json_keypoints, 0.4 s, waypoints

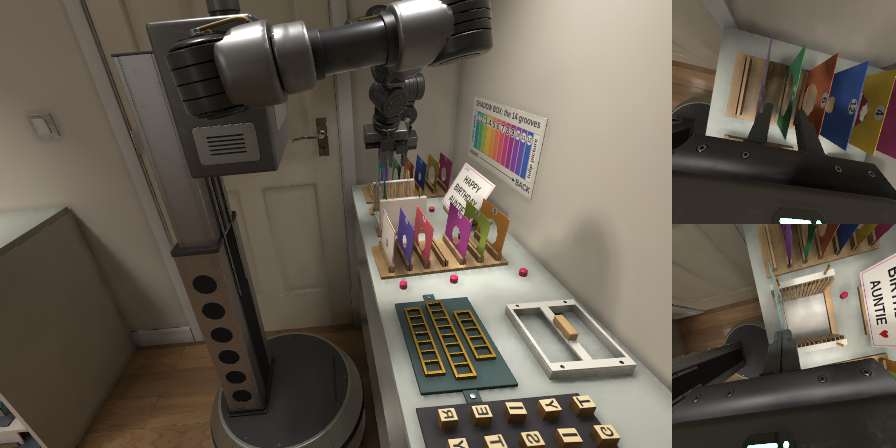R 389 110 211, 0 42 -91, 100 0 0, 0. L 472 325 133, 0 41 -91, 100 0 0, 32. Base. Camera 235 -813 515, 0 88 -47, 100 -4 -8
{"right": {"points": [388.0, 58.7, 319.7, 378.6, 109.7, 211.0, 398.6, 109.6, 211.1]}, "left": {"points": [472.1, 276.1, 242.3, 497.7, 325.5, 132.9, 445.7, 325.3, 133.0]}, "base": [0.0, 0.0, 0.000]}

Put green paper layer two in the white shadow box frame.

{"right": {"points": [389.0, 44.8, 267.6, 378.9, 101.6, 161.9, 399.0, 101.5, 161.9]}, "left": {"points": [472.8, 275.6, 242.5, 482.3, 325.0, 133.1, 462.3, 325.0, 133.2]}}
